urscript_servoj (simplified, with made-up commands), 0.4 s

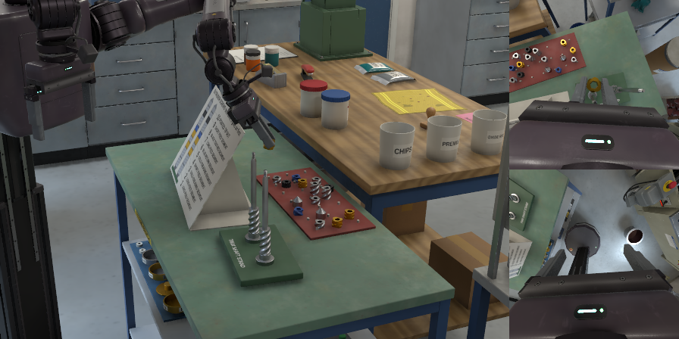R joints -19 142 48 117 -77 49 154, 396 -200 468, 0 0 -100, 0 -100 0, 110. L joints 117 64 -119 124 -80 -26 -1, 486 326 289, 46 28 -84, 52 -85 0, 26. Torso joints 827. Base. Camera 1398 -1026 924, -53 75 -40, 82 58 0
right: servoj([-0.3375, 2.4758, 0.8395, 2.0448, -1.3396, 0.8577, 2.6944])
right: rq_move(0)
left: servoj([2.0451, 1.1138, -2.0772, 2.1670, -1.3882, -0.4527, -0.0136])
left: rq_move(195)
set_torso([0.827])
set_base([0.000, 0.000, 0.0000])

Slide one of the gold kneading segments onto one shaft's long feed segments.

right: servoj([-0.3384, 2.4760, 0.8390, 2.0442, -1.3389, 0.8570, 2.6943])
left: servoj([2.0434, 1.1081, -2.0658, 2.2006, -1.3884, -0.4512, -0.0177])
left: rq_move(218)
set_base([0.000, 0.000, -0.0001])
